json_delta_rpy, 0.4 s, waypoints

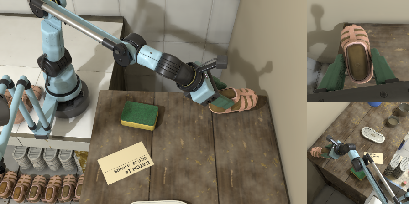R 503 -166 91, 71 18 -68, 24 -97 0, 48. Camera 338 -700 769, -2 60 -80, 100 4 0

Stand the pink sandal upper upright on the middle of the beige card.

{"arm": {"position": {"x": -134.5, "y": -69.0, "z": 17.4}, "rotation": {"roll": 0.0, "pitch": -0.3, "yaw": -26.3}, "grip": 0.41}}
